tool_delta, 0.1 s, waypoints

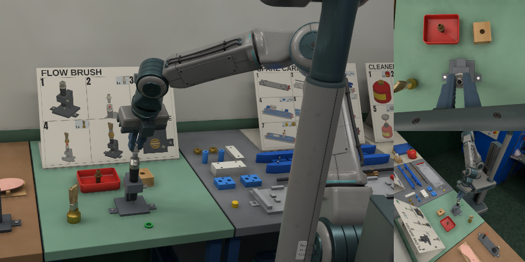R -107 542 1193, -18 90 39, 91 0 42, 11. Base. Camera 730, 3 38 92, 100 -8 0

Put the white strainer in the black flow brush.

R498500505500500500496 B501500500
